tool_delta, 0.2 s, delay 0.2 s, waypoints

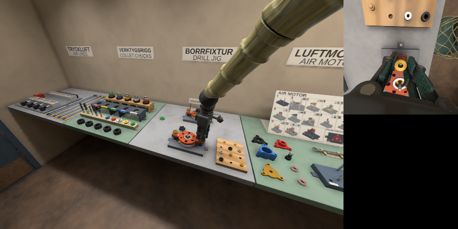R 172 443 508, 0 100 -1, -58 -1 -81, 27. Base. Head -2 31. Camera 536, 0 51 86, 100 0 0

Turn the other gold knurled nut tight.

R499498502500500499510 B500500500 E501500
